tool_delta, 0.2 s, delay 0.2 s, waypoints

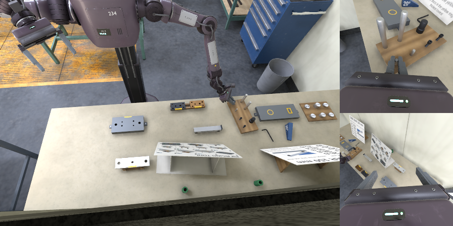R -387 444 453, 54 66 -52, -65 -7 -76, 110. L 470 1028 647, 72 63 -29, -37 0 -93, 9. Base. Camera 1922, 1 88 48, 100 -2 0

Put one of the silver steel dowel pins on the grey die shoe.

R499500500500500500500 L508500494500500500491
